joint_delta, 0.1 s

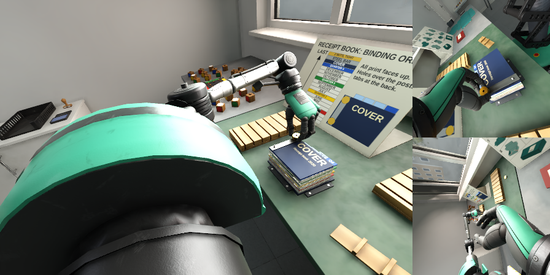R joints 114 86 -97 122 -15 45 -123, 424 -122 1137, -28 93 25, 70 38 -60, 19, tips 15 30 124, 24 64 125, 6 64 125, -10 40 66, -22 39 59. L joints 59 72 -44 64 113 -94 -96, 471 486 838, 0 0 -100, -8 100 0, 13, tips 25 -34 123, 24 -66 126, 5 -58 124, -10 -43 56, -22 -41 51. Torso joints 189. Base. Head 73 34. Camera 112 85 1248, 13 79 -60, 94 -30 -19

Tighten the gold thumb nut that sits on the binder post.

R500501500501500500500499t500500500i500500500m500500500l500500500 L499501500503501499499502t500500500i500500500m500498500r500500500l500500500 B500500500 E499500
